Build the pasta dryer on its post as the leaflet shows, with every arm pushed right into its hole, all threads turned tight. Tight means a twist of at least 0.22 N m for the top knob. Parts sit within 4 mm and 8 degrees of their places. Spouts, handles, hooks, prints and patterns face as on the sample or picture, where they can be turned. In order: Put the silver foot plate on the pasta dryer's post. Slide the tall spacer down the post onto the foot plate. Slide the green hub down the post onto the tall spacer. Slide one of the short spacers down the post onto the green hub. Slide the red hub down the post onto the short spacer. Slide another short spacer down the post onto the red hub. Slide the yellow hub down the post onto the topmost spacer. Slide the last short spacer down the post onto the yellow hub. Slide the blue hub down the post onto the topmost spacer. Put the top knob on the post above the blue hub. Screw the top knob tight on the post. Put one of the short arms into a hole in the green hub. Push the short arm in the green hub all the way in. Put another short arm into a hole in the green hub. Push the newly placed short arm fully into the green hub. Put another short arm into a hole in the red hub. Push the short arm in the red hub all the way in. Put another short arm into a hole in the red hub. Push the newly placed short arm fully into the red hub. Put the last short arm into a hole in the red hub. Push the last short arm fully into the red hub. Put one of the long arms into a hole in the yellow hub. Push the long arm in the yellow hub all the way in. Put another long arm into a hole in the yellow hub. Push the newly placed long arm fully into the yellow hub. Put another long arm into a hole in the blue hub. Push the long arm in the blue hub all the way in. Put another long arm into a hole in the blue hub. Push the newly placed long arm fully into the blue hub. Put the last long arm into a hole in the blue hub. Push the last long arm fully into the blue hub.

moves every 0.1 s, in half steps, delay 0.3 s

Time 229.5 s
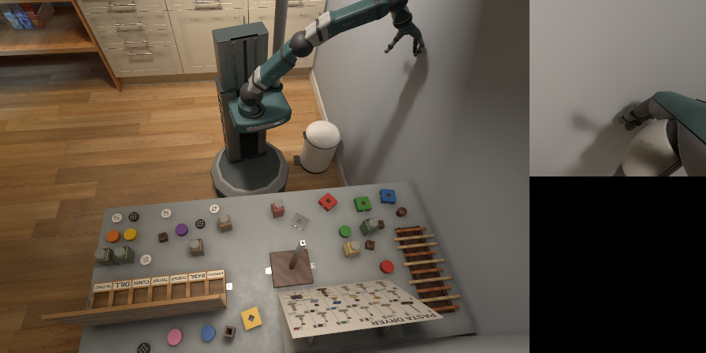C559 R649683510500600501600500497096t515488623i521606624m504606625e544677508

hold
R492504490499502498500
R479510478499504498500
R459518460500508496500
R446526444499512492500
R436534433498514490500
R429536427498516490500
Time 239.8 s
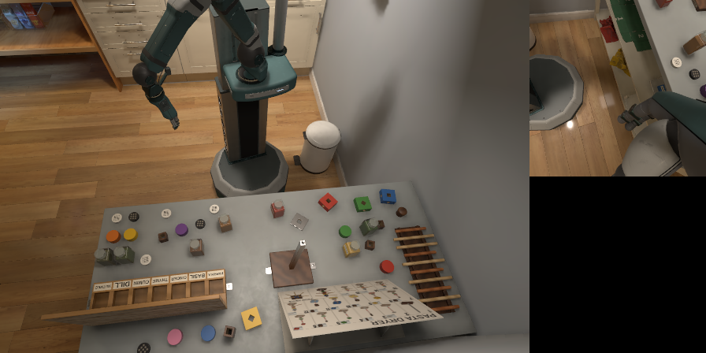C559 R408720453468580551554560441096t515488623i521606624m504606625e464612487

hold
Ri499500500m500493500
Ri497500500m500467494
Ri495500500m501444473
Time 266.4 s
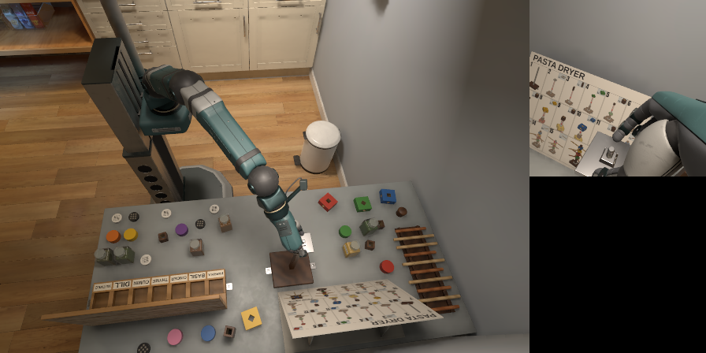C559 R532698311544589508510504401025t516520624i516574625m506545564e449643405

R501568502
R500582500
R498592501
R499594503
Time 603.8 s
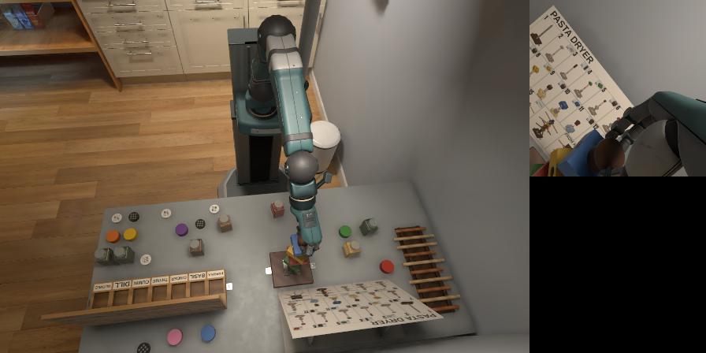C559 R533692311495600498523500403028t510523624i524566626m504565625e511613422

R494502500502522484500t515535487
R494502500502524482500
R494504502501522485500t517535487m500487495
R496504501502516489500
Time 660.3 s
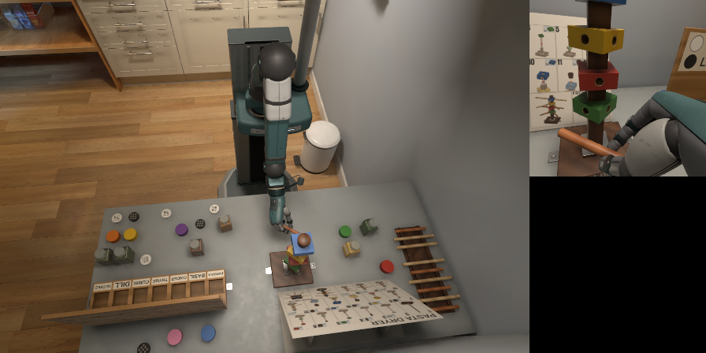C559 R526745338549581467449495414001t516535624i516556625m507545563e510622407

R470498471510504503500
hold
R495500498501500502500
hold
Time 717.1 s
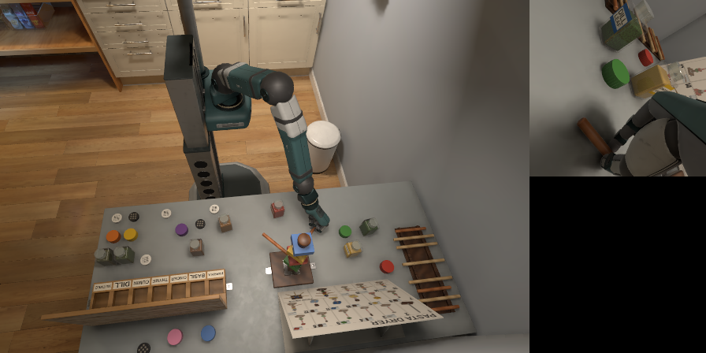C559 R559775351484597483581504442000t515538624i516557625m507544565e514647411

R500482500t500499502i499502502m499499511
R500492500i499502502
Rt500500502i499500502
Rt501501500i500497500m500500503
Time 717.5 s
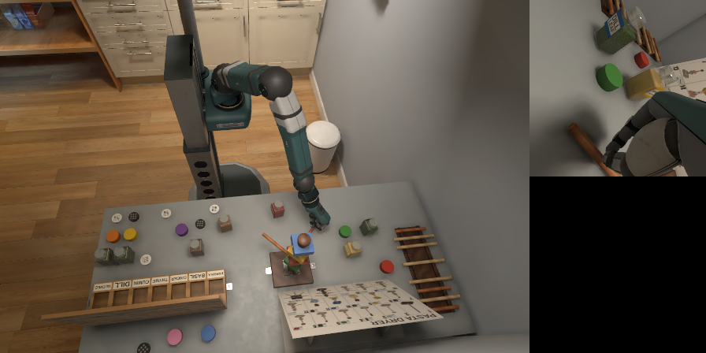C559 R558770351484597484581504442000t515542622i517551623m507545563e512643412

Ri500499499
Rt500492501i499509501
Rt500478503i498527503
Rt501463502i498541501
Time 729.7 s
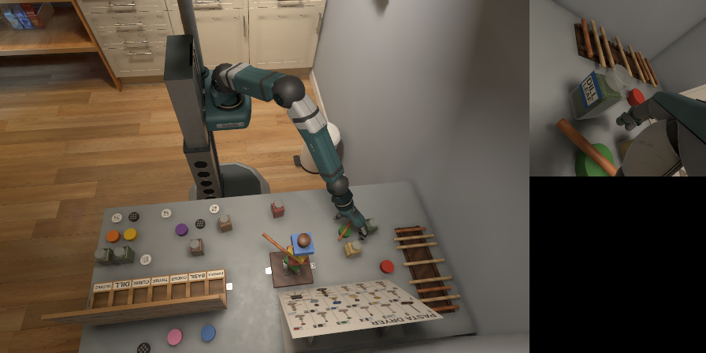C559 R591765348495600493578499437096t515488623i521602625m504606625e523653414

R513480523486500480500i500490499m500488500
R513480523486500480500t500500498i500490500m500488500
R509484518489500483500t500506499i500489500m500488500
R508490514493500488500t500509499i500488500m500488500
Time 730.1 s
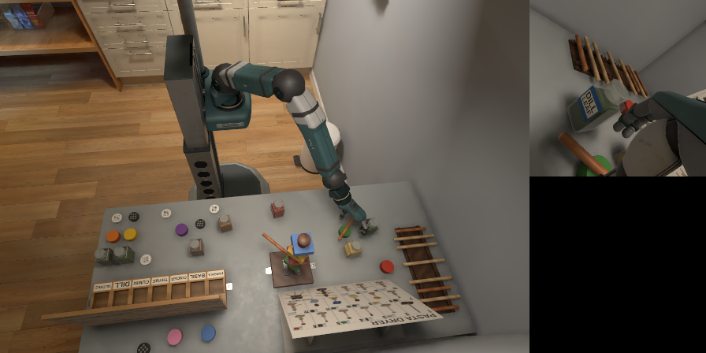C559 R594762352506599484577485438068t515505626i521587626m504589625e523650417

Rt500510500i500488500m500488500
Rt500511500i500488500m500488500
R500500500t500511500i500494500m500495500
Rt500511500i500495500m500495500
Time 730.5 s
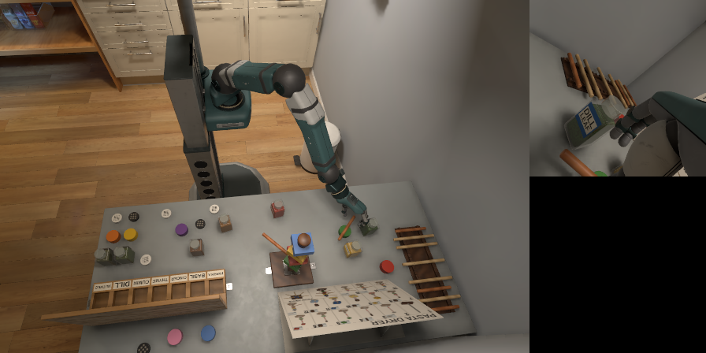C559 R596759355517596477574473439048t515511624i521573626m504574625e523647419

Rt500511500
Rt500501499i500496499
Rt500505499i500495499m500497499
R498502501t500502500i500499500m500499500
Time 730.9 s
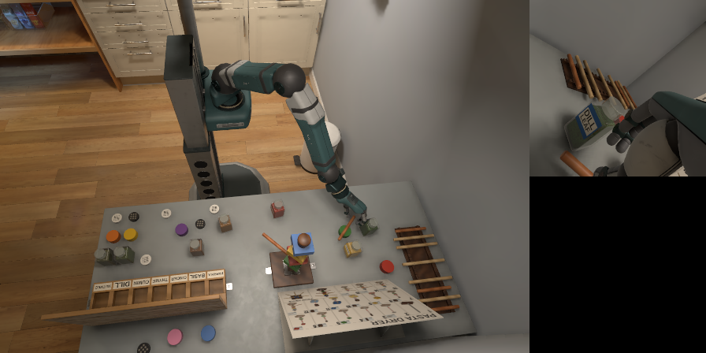C559 R596759355517596477574473439026t515523625i521564626m505565626e523647419

R496514501501500502500t500506499i500499499m500498499
R493526503501500504500t500509498i500497499m500498499
R493532503501500504500t500502500i500503500m500501500
R494532502501500504500
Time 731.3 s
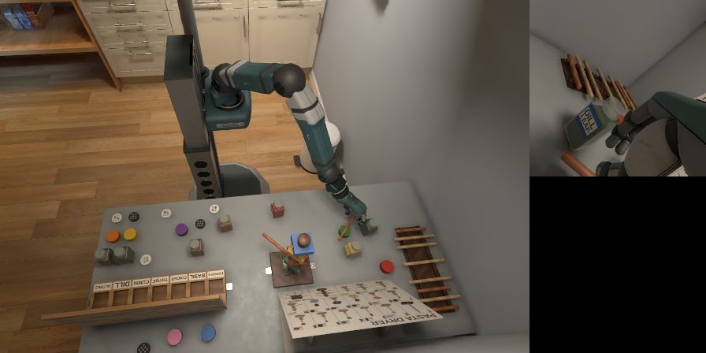C559 R596759355517596477574473439018t516528624i521561625m505562625e523647419

R498530501i500504501
R502526499
R504524499
R506520500500500500500
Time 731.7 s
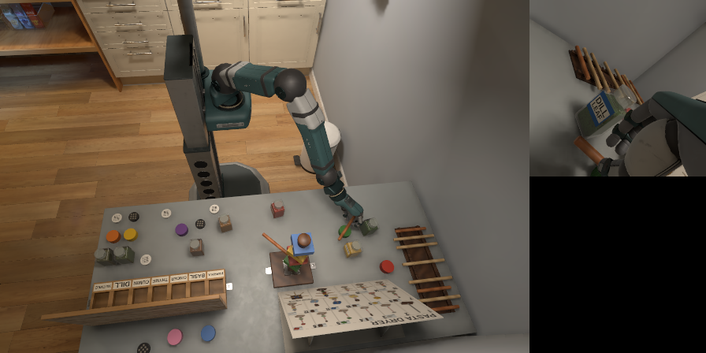C559 R595765356514597479575476439016t515531624i521563625m505563625e524650418

R504514500
hold
hold
hold
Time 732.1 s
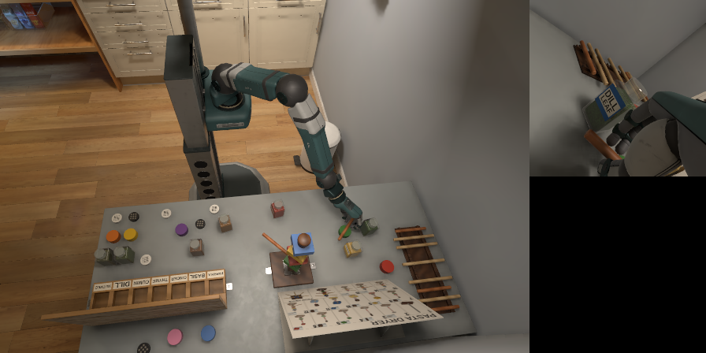C559 R595770355514597479575476439017t515531624i521563625m505563625e526654417

Rt500504500i500495500m500496500
hold
Ri500495500m500495500
Rt500503500i500495500m500495500
Rt500499500i500495500m500495500
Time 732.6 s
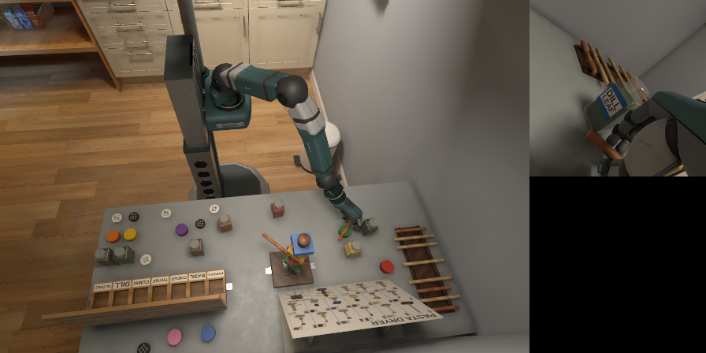C559 R595770355514597479575476439014t515532624i521561625m505561625e526655416

Rt500503499i500497499m500500499
Rt501511496i500494497m500499498
Rt502519494i499492496m500497498
Rt502518494i499491496m500495498
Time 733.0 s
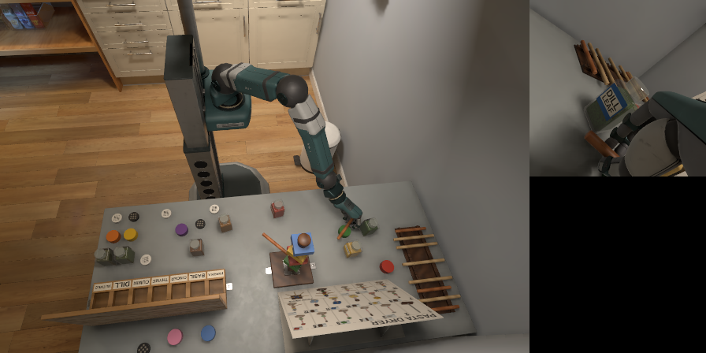C559 R595770355514597479575476439009t515533625i521557626m505557626e526655416

Ri499490496
Ri499488496m500494498
hold
hold
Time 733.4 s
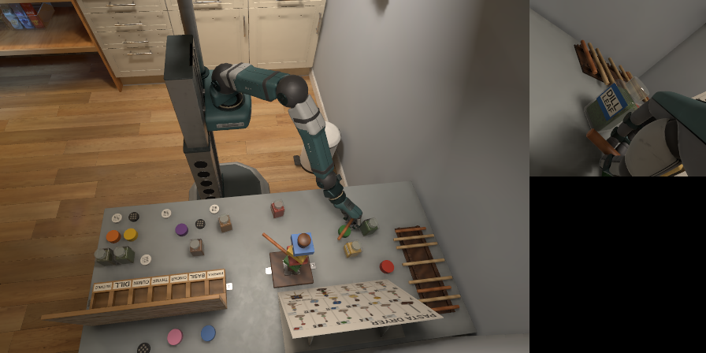C559 R595770355514597479575476439006t516536624i521557625m504558625e526655416

R500482500
R497464499501500502500
R486452492503500507500
R471454486508502514500
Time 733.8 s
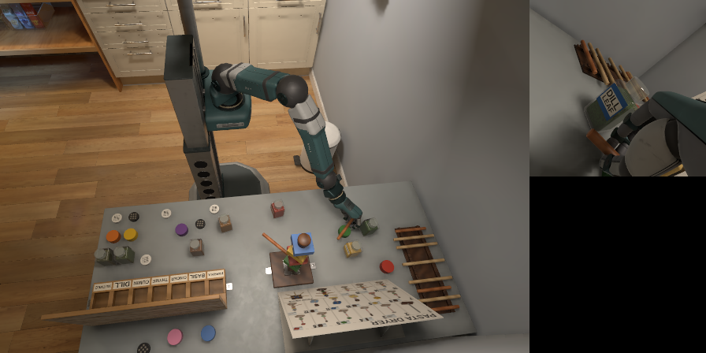C559 R595770355514597479575476439006t516536624i520557625m504558625e526655416

R455460477512502521500
R444468472517502528500
R438470466518502530500
R435470465520500529500
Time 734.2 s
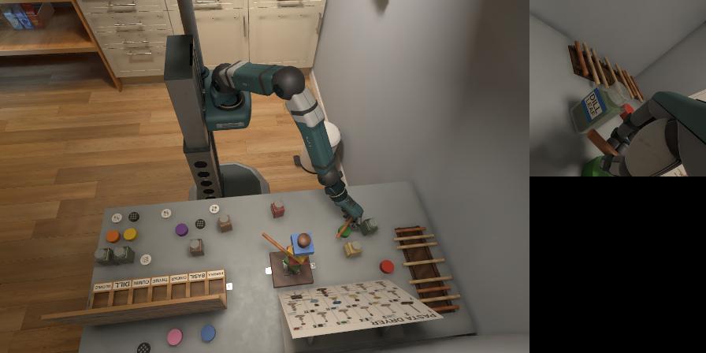C559 R591761353508598482576483438006t516536624i520557625m504558625e523648418

R433470466520500529500
R431470465522500530500
R432470464523500527500
R432470464525500527500
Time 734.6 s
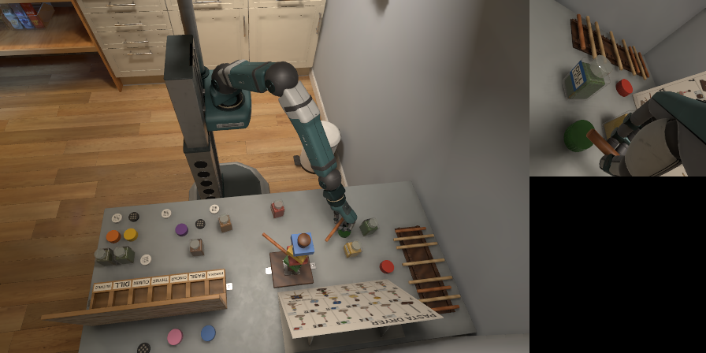C559 R578755348488599495577507437006t516536624i520557625m504558625e517643416

R436474467524500523500
R444478470522500519500t500515494m500495497
R457482478517500515500
R468488484512500510500
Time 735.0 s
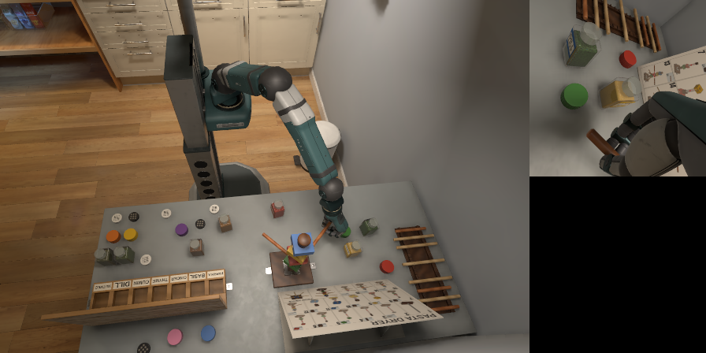C559 R564749341469594511574531440006t516536624i520557625m504558625e512644412

R484494491
hold
hold
hold
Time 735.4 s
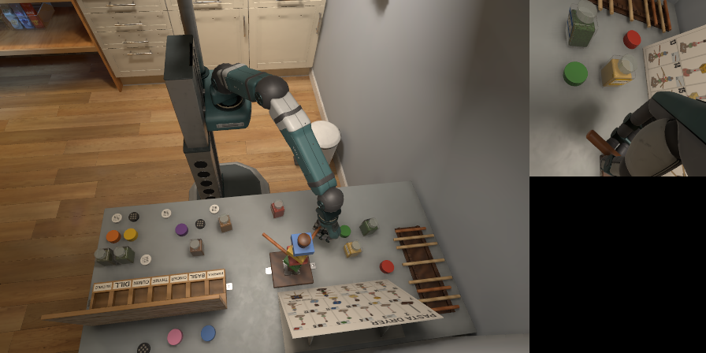C559 R555745337461589521570544444006t515536623i520557625m504558625e510648407

R497500497506502504500
R495502493511502506500
R494502490514504508500
R492502490512504508500
R489500489508502505500
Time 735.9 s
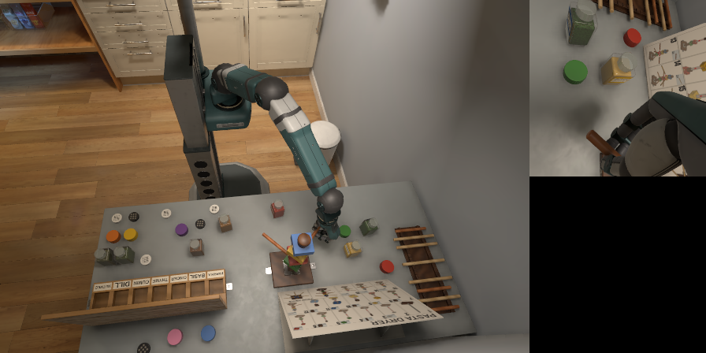C559 R555745337460589523569546444006t515536623i520557625m504558625e510649406

R489500487
hold
hold
R500500500
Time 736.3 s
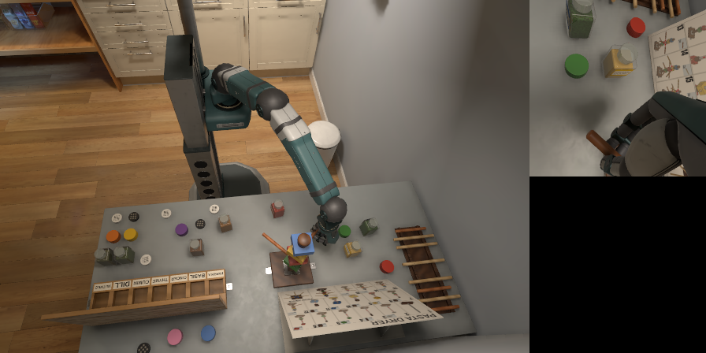C559 R553746335456584531566554447006t515536623i520557625m504558625e511657403

hold
R499500498
R497500497
R495500493
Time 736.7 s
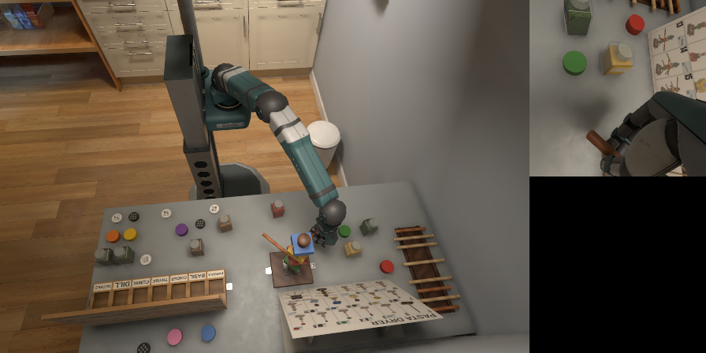C559 R552746334456584531566554447006t515536623i520557625m504558625e511658402

hold
R497500497
hold
hold
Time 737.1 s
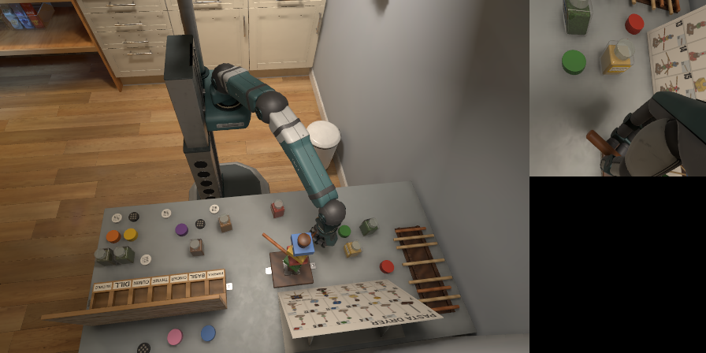C559 R552746333456584531566554447006t515536623i520557625m504558625e510658402

R496500495
R495500491
R495500493
hold
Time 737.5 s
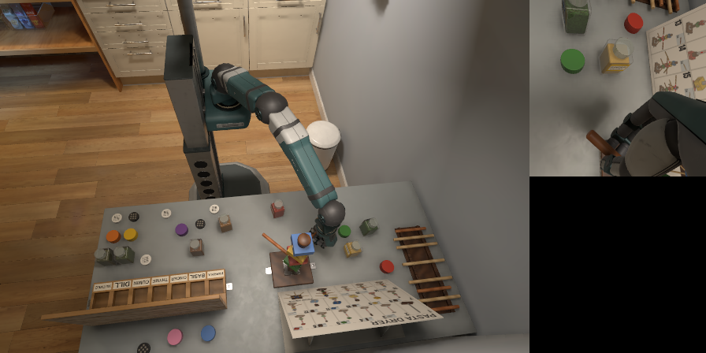C559 R551746333456584531566554447006t515536623i520557625m504558625e510658402

hold
Rt501511497i500491497m500496499
Rt500504499i500497499m500499500
R501498502t500499500i500501500m500501500
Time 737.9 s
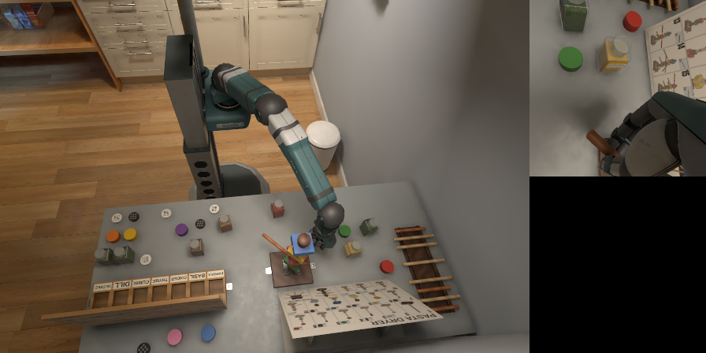C559 R551746332456584531566554447006t515536623i520557625m504558625e510659401

Rt500497500i500503500m500503500
Rt500496500i500504500m500504500
hold
Rt500499500i500505500m500503500
Rt500499500
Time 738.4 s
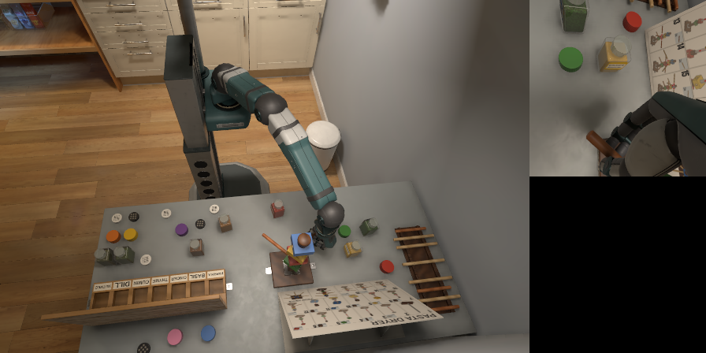C559 R551746332456584531566554447010t514534624i520559626m504559625e510659401

R503500503503500501500m500502500
R512500515t501499501
R527498530505502502500t501499501
R537496546508502503500
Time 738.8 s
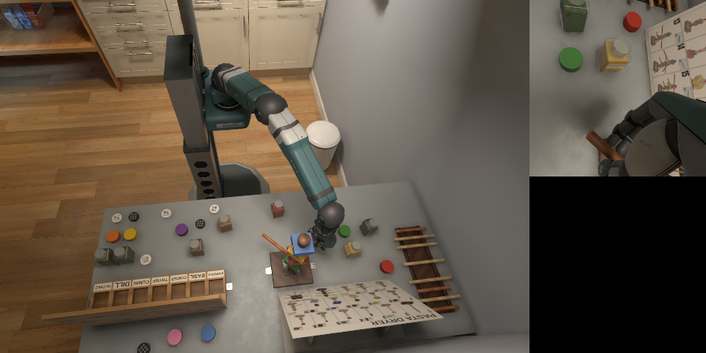C559 R551746332456584531566554447018t514531624i520564626m504563625e510659401

R541496551508502505500t500499500i501500500
R529494547506502504500
R511490539505502502500
R490488525
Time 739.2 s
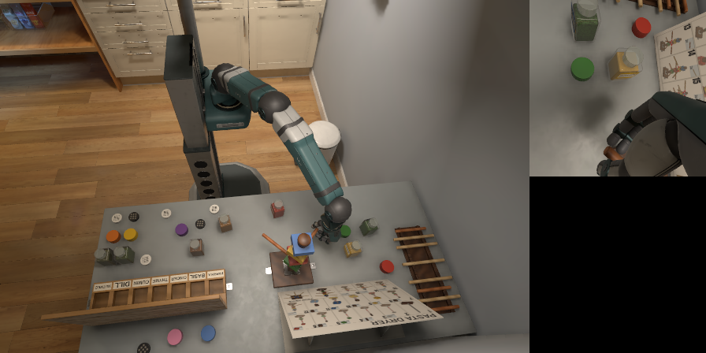C559 R556745339454582535564558449019t515530625i521564626m504564625e513659403

R479490512
R478494498
R482498488
R485498484
